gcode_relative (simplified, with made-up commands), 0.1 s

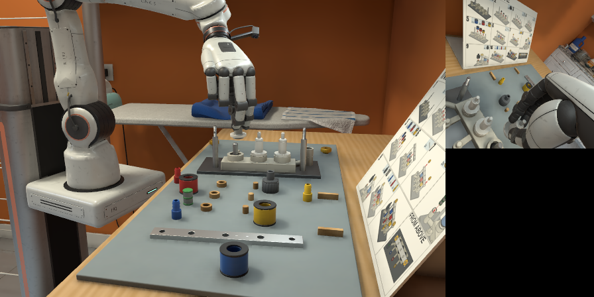R 525 26 139, 4 -3 -100, 73 -69 5, 8, tips 21 51 177, 34 78 178, 9 83 178, -14 61 80, -31 59 72. Base. Camera 957 -792 320, -48 84 -26, 87 50 -1

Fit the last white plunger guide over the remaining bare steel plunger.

G91 G1 X-4.0 Y4.2 Z-2.2 A0.0 B-0.1 C0.2 S0.0
